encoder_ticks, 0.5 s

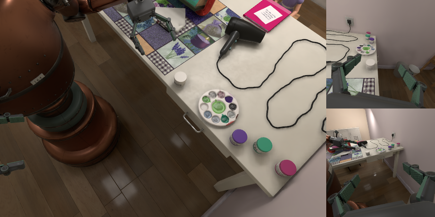R joints 17 29 4 140 -99 79 -32, 390 -42 316, 29 88 -37, 96 -24 18, 138. L joints -34 8 65 134 -83 69 -54, 287 479 252, 92 -11 -38, -15 -99 -8, 125. Torso joints 291. Camera 738 161 864, -34 26 -91, 59 81 1
2240,2379,2095,3642,926,2948,1680,138,1662,2143,2787,3568,1108,2838,1439,125,291

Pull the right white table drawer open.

2281,2259,1922,3614,664,2954,1907,92,1633,2327,2823,3600,1075,2858,1692,58,291
